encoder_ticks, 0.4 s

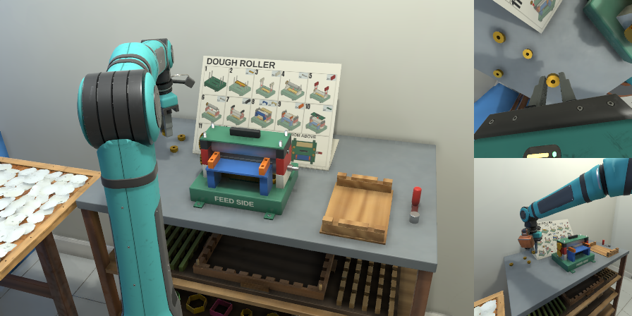R joints -3 5 99 0 76 -119, 703 32 114, 0 1 -100, -85 -53 0, 24. Base. Camera -545 -185 737, 86 1 -50, -2 -100 -5
2017,2105,3173,2052,2911,692,24,0,0,2048

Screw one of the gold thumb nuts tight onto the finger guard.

2093,2046,3131,2047,3015,452,14,0,0,2048
